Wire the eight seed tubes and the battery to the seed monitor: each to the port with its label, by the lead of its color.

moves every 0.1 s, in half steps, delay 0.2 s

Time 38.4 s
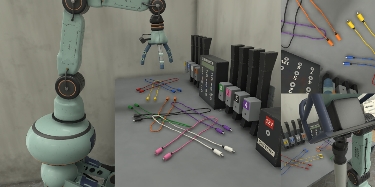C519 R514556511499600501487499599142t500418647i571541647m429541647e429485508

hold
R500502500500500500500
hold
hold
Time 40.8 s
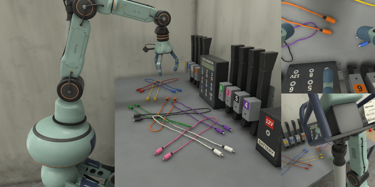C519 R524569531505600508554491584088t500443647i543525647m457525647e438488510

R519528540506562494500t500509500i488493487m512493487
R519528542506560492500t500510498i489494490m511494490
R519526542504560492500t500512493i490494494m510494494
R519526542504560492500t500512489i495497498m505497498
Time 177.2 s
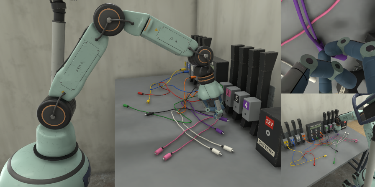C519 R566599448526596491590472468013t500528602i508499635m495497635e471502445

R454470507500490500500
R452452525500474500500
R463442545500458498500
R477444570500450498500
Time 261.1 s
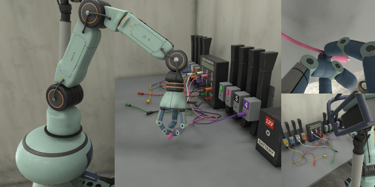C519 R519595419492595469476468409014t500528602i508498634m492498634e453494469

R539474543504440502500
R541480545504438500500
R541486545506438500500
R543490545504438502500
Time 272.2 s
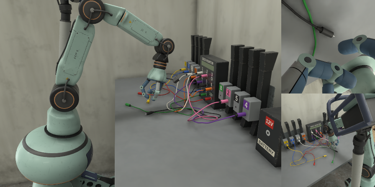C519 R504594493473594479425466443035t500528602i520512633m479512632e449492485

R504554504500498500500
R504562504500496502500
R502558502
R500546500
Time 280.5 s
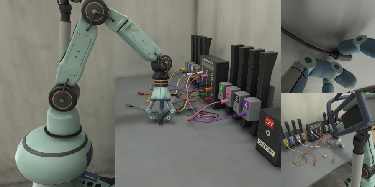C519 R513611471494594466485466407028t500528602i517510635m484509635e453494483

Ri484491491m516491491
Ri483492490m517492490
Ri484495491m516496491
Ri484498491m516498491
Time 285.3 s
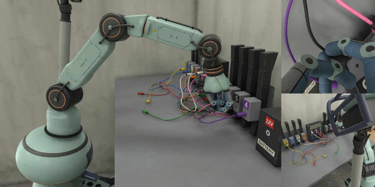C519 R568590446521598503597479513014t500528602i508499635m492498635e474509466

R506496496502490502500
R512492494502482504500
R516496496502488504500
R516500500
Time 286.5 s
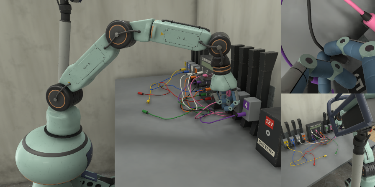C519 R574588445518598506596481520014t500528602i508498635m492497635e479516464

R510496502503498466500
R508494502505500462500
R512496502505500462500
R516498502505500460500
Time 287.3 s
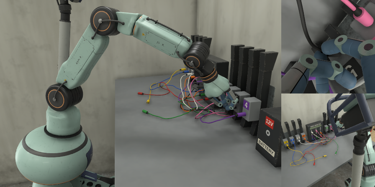C519 R577587446556582511580443519018t500528602i509493633m493491632e467503466

R526496502i483506493
R524498502
R522498502m515510495
hold
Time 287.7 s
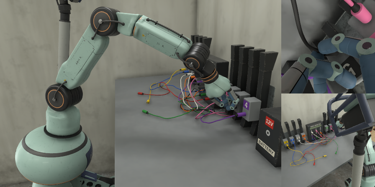C519 R578587446557582511579442519023t500528602i510488631m493487630e468504465

R518498502
R508500502
R496500500
R486502500
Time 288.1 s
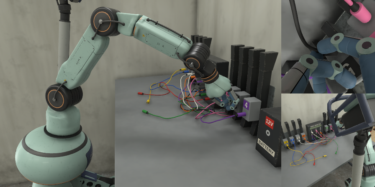C519 R578587446557581511579442519023t500528602i509489631m493487630e467504466

R480502498
R484500500
hold
hold
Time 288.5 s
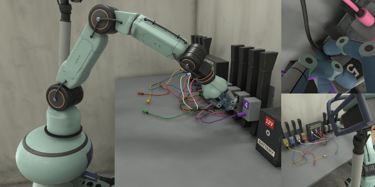C519 R575588446557581511579442519014t500528602i508499636m492497635e465502466

hold
Rt500476523i504506496m497510497
Rt500449530i515513495m485517496
Ri516515494m483519495
R500496500t500470510i512511497m487513497
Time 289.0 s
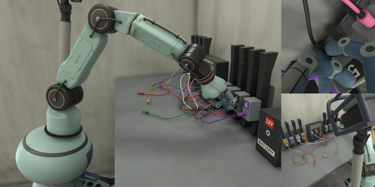C519 R575588446557581511579442519008t500516616i510502634m490500633e464502466

R498488498t500485503i503503501m496502501
R498474498t500490503i499499503m501497503
R496464500t500494501
R494462500t500501500m502498501
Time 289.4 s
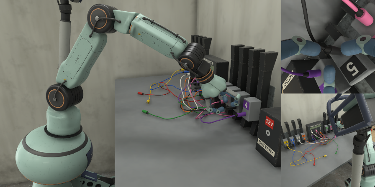C519 R574585445558581511579442518037t500475632i523514631m477515631e463501466

R494470500t500503499
R494480500t500503500
R498490500t500502500
hold
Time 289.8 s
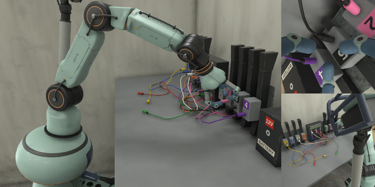C519 R573578445558581511579441518034t500475633i521512633m479512633e460499467

hold
hold
Rt500505503
Rt500520504
Rt500525496
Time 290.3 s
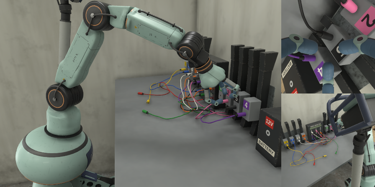C519 R573577445558581511579442518033t500476633i521512633m479512633e460499467

Rt500531483
Rt500530474
Rt500526473
hold
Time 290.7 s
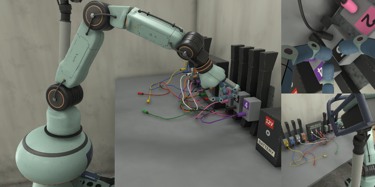C519 R573577445558581511579442518025t500513621i521512633m479512633e460499467

hold
hold
R468498499
R438496503500496500500
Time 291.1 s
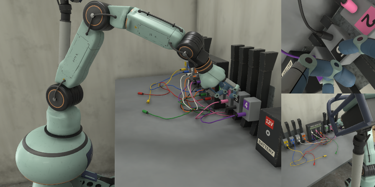C519 R573577445558581511579442518035t500528603i521512633m479512633e460499467

R430492511500480502500
R436496517498462506500
R436502527498450508500
R429502539498444508500
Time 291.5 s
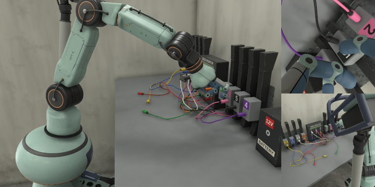C519 R561576447556581516577442526036t500528602i521512633m479512633e452494469

R427502547496440510500
R427502551496438510500
R429504553496438508500
R429504555494438508500
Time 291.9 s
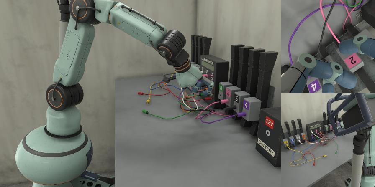C519 R546577456541585534562447558036t500528602i521512633m479512633e447491470

R429504555492436508500
R431504555492438506500
R429502555492438506500
R429504555492438506500
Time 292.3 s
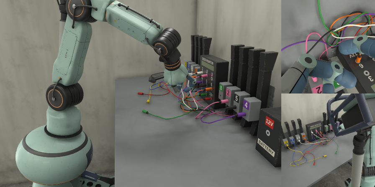C519 R528578469517589543527454585036t500528602i521512633m479512633e443490474

R429508555492436504500
R431516555492438502500
R437530551492440502500
R443544547492440502500
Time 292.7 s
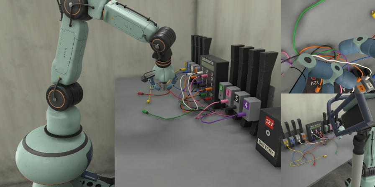C519 R513579479498591541491459591036t500528602i521512633m479512633e438488477

R457552535494446500500
R468556525494452498500
R480554518496466498500
R488544512498480500500
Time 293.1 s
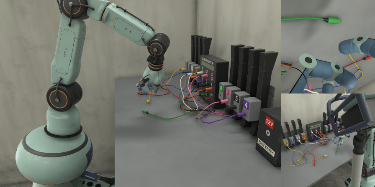C519 R501589488483593531454464581036t500528602i521512633m479512633e438488479

R492526506500490500500
hold
hold
hold
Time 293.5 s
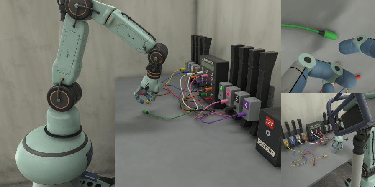C519 R499597490479594527442466574036t500528603i521512633m479512633e441489479

R504522500498498500500
R504544500498494500500
R504552502500492500500
R504546500500494500500
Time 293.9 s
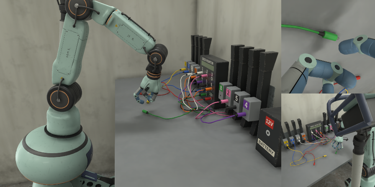C519 R499600490479594526441466574036t500528602i521512633m479512633e444490479

R502538500
R500528500
R500514500
hold
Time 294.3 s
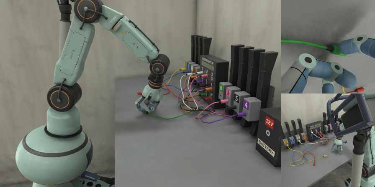C519 R499610490477594526439466572036t500528603i521512633m479512633e450492478

hold
Ri490494503m510494503
Ri488493503m512493503
Ri486492499m514492499
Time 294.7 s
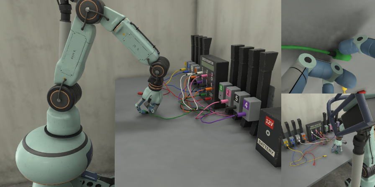C519 R499611490478594525439466572033t500528602i520511634m480511634e450493478

Ri483490493m517490493
Ri483490490m517490490
Ri482491488m518492488
Ri482495488m518495488
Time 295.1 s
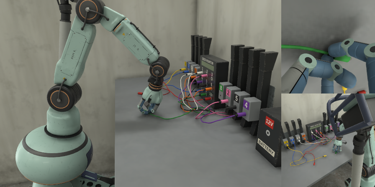C519 R499611490478594525439466572014t500528603i508501634m492501634e450492478

hold
Rm518499489
hold
hold
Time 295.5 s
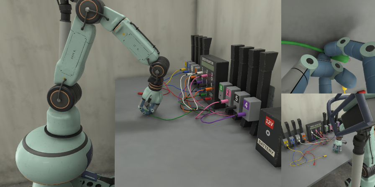C519 R499610490478594525439466572014t500528602i508498634m492498634e450492479

R500474498
R502448498500502500500
R504438498500516500500
R506442498498534498500
R510440496498546498500
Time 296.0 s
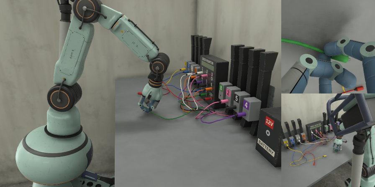C519 R500603490478594526440466573014t500528602i508498634m492498634e444490479

R516436496498552498500
R526434494498558500500
R534438491496560500500
R546448487496560500500
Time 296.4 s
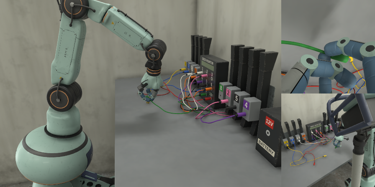C519 R503590489490595530470468590014t500528603i508498634m492498634e434487479

R554458487496558500500
R562468485496560500500
R566476483496560500500
R568482483496560500500
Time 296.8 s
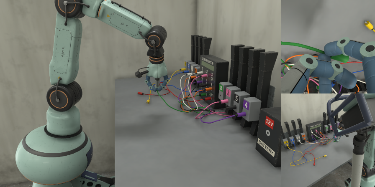C519 R516578486505596528518472594014t500528602i508498634m492498634e433486479

R570488483496560500500
R572492483496560500500
R572496481496560500500
R570504483498560500500
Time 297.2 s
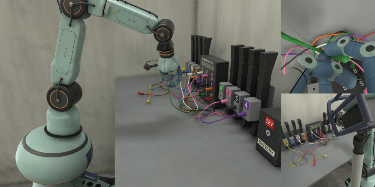C519 R530575483514597522553474581014t500528603i508498634m492498634e440488478

R568512485498560500500
R562526485498560502500
R556538487498558502500
R550540491498554502500
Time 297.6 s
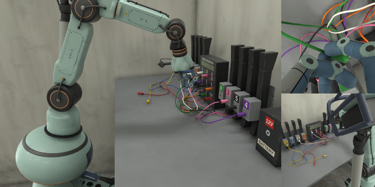C519 R545577479520597512583477550014t500528602i508498634m492498634e451493478

R546536495498546500500
R544534497500530500500
R546530499500516500500
R542522501500508500500
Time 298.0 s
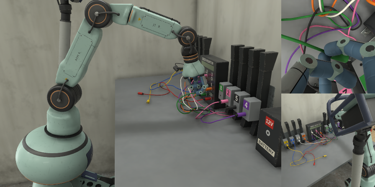C519 R556585477520598503596479517014t500528602i508498634m492498634e462499478

R534512503
R520504502
R506502500
hold
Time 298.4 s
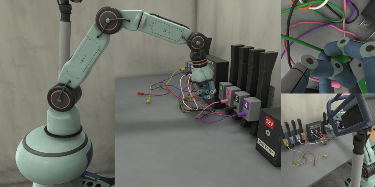C519 R564589477520598502597480512014t500528603i508498634m492498634e469504478

R500498500500500498500
hold
R500500500
R500500500500498500500
